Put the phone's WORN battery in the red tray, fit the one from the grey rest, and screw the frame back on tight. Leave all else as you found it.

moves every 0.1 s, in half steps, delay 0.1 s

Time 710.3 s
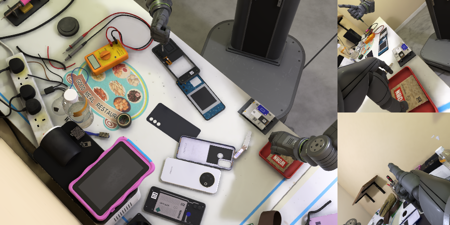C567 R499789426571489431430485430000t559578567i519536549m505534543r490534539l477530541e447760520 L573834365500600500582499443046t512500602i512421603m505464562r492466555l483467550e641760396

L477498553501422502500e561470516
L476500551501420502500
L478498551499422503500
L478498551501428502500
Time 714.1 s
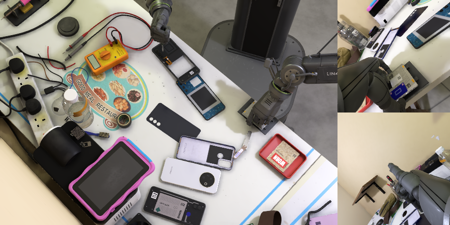C567 R499789426571489431430485430000t559578567i519536549m505534543r490534539l477530541e447760520 L560843391501600501570499571040t513497598i513426599m505463561r492466555l482467549e648773403

Lt500491499i500508498m500500497l500500498
Lr500500498l501500498
Lm500500497r500500498
Li501508499r500500498l500500498
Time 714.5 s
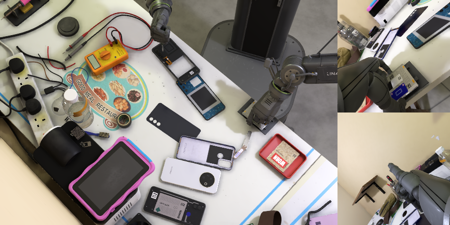C567 R499789426571489431430485430000t559578567i519536549m505534543r490534539l477530541e447760520 L560843391501600501570499571039t513496598i512426598m505463558r492466551l483467547e648773403

hold
Lm500500498r500500498l500500498
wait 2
L500496500m500499498r499499498l500499499
L500492500
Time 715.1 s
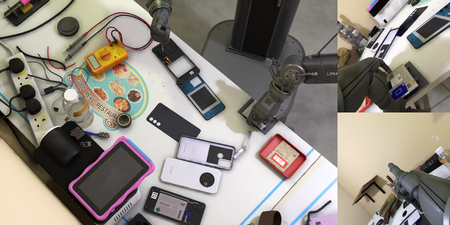C567 R499789426571489431430485430000t559578567i519536549m505534543r490534539l477530541e447760520 L560843391501600501570499571039t512496598i513426598m505463554r492466548l482467544e648773403

L501488502
L501484502
L503482501
L503480501
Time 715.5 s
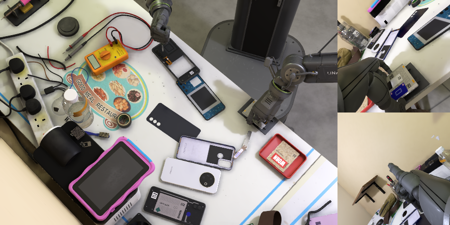C567 R499789426571489431430485430000t559578567i519536549m505534543r490534539l477530541e447760520 L560841391501600501570499571039t512496598i513426598m505462553r491465547l482466543e648772403

L501484502
hold
L501496502
hold
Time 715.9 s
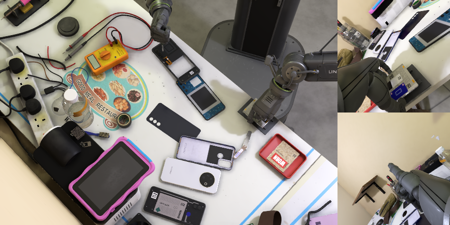C567 R499789426571489431430485430000t559578567i519536549m505534543r490534539l477530541e447760520 L560839391501600501570499571039t512496598i513426598m505462553r491465547l482466543e648771403

hold
L501492502
L499484503
L485476506
L467476514500502500500e470492485
L442482522501504502500
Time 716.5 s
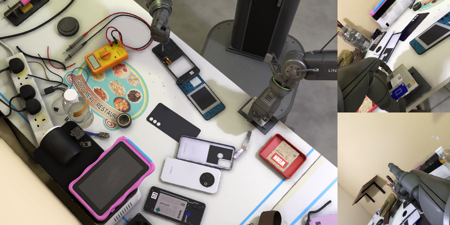C567 R499789426571489431430485430000t559578567i519536549m505534543r490534539l477530541e447760520 L558836392501600501570499571039t512496598i513426598m505462553r491465547l482466543e647770402

L424492530501508502500
L408504534502510504500
L399512538502512504500e406526487
L395516540503512503500
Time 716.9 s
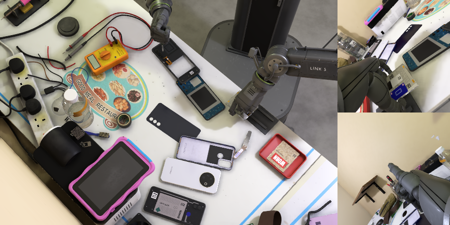C567 R499789426571489431430485430000t559578567i519536549m505534543r490534539l477530541e447760520 L543836398500600502574499567039t512496598i513426598m505462553r491465547l482466543e633773399

L393516540502514504500
L394516542502514504500
L400516540502512504500e405520512
L432510529502508504500
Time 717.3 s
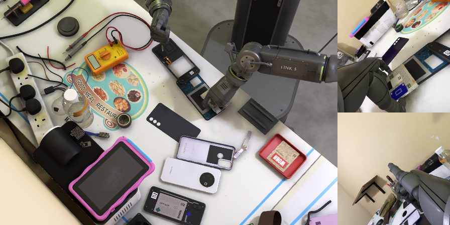C567 R499789426571489430430485430000t559578567i519536549m505534543r490534539l477530541e447760520 L524839405499600504579499561039t512496598i513426598m505462553r491465547l482466543e616778400

L465504515
L492500506499502503500
hold
hold
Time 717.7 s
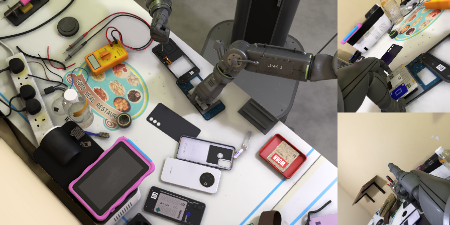C567 R499789426571489431430485430000t559578567i519536549m505534543r490534539l477530541e447760520 L520840406498600504580500560039t512496598i513426598m505462553r491465547l482466543e612778400

hold
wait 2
L504498498
hold
hold
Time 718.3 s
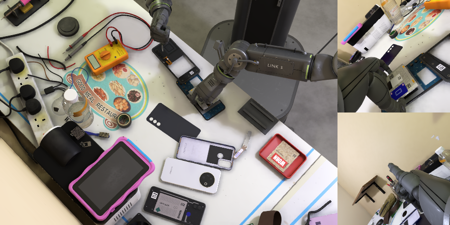C567 R499789426571489431430485430000t559578567i519536549m505534543r490534539l477530541e447760520 L520840406498600504580500560039t512496598i513426598m505462553r491465547l482466543e612778400

hold
L503508501500502500500
L501518502
L501522502
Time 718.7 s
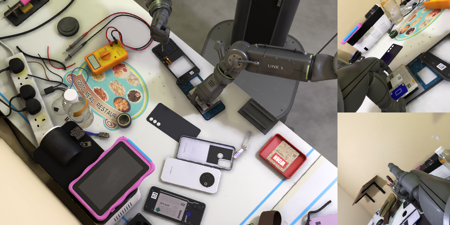C567 R499789426571489431430485430000t559578567i519536549m505534543r490534539l477530541e447760520 L520841406498600504581500559039t512496598i513426598m505462553r491465547l482466543e612779401

L501518502
L501510502
hold
L503504501500500500500
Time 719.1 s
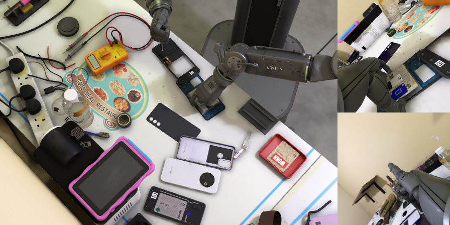C567 R499789426571489431430485430000t559578567i519536549m505534543r490534539l477530541e447760520 L520843406498600504581499559039t512496597i513426598m505462553r491465547l482466543e611780401

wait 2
L502504499
L502506499
L502508499
L502510499
hold
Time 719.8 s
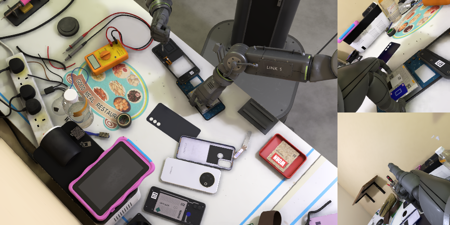C567 R499789426571489431430485430000t559578567i519536549m505534543r490534539l477530541e447760520 L519844406498600504581499559040t512497597i513427597m505462553r491465547l482466543e611780401

hold
L503504501t501493500i501505500r500499500l500499500
L503498501t500498500i500502500
L503496501t500501501i500500501r500501500l500501500
L503494501i500499502r500501500l500501500
L503494501t500501501
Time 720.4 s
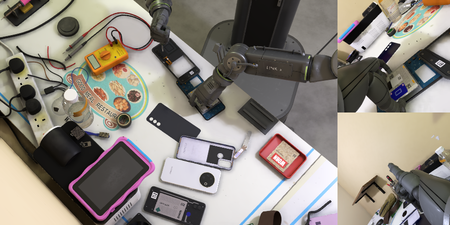C567 R499789426571489431430485430000t559578567i519536549m505534543r490534539l477530541e447760520 L519843406498600504581499559041t512498597i513425598m505462553r491465548l482466543e611780401

L503494501
L503492501
L503490501m500501502r500500501l501500501
L503490501t500499500i500499500m500500505r500502502l501502502
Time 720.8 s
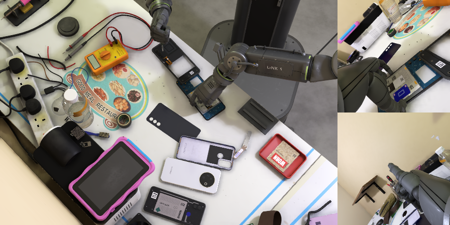C567 R499789426571489431430485430000t559578567i519536549m505534543r490534539l477530541e447760520 L520842406498600504581499559042t512498598i513425599m505462553r491465548l482466543e611780401

L503490501m500500505r500501505l501501504
Lm500500505
Lm500500504
Lm500500504r500500502l500500501
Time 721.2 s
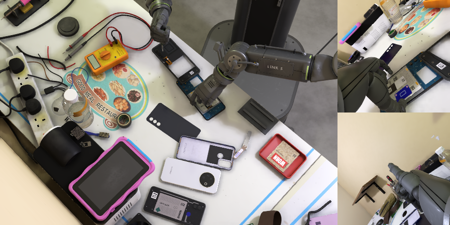C567 R499789426571489431430485430000t559578567i519536549m505534543r490534539l477530541e447760520 L520841406498600504581499559041t512497598i513424599m505463559r492467552l482467547e612779401

Ll500500501
Lr500500502l500500501
Ll500500502
L501494502494500507500
L502482504483500516500r500500501
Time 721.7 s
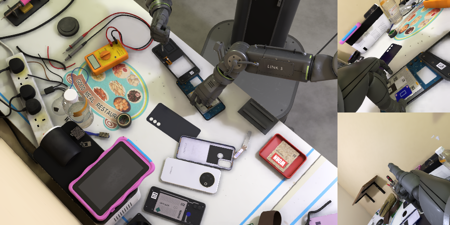C567 R499789426571489431430485430000t559578567i519536549m505534543r490534539l477530541e447760520 L520841406498600504581500559041t512497598i513424599m505463562r492467555l482468549e612779401

L505472507474500526500e529516507
L505466507469500530500
L505472507474500526500
hold
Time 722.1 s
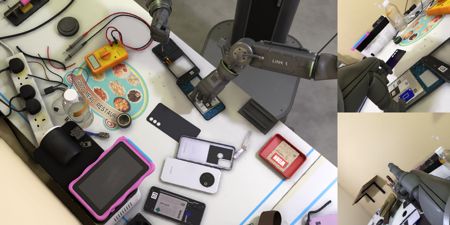C567 R499789426571489431430485430000t559578567i519536549m505534543r490534539l477530541e447760520 L519837406484598489580519557041t512497598i513424599m505463562r492467555l482468550e617782402

hold
hold
hold
L503498501
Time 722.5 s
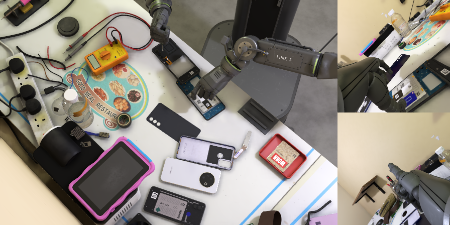C567 R499789426571489431430485430000t559578567i519536549m505534543r490534539l477530541e447760520 L519835406479597485578526556041t512497598i513424599m505463562r492467555l482468550e618783403

Lt501500500i500499500
Lt513493502i500493500m500500504r500500501
Lt536475499i503480498m499493525r500500513l500501503
Lt546455488i506464488m498458542r497478540l497494525
Lt534441473i508469487m499420525r494435539l489464537
Lt504440465i507482489m500421498r494418513l482438522
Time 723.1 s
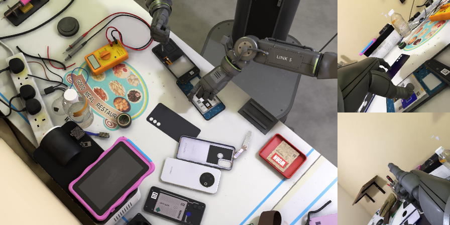C567 R499789426571489431430485430000t559578567i519536549m505534543r490534539l477530541e447760520 L519835406479597485578526557036t556466594i517395593m504440601r490458587l484465567e618783403

Lt486458474i504492493r497439489l487439496
Lt485478485i502495495m500485489l496468488
Lt492495499i498505505m500500499r500492493l500491493
Lt496511508i492532521m499536515r501515509l501505504
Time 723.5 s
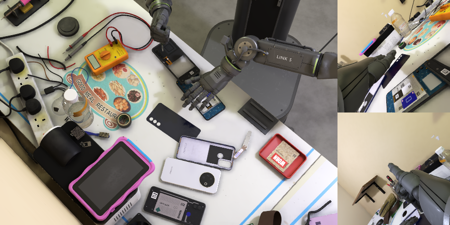C567 R499789426571489431430485430000t559578567i519536549m505534543r490534539l477530541e447760520 L519835406479597485578526556024t551415562i522382583m504376590r485383587l465403577e618783403

Lt490524512i492559524m500574503r503559511l506533511
Lt481534507i496564512m501577471r506579482l513560494
Lt474536497i500547500m502547462r505560460l513554471
Lt480525496i501521497r503523461l516525465
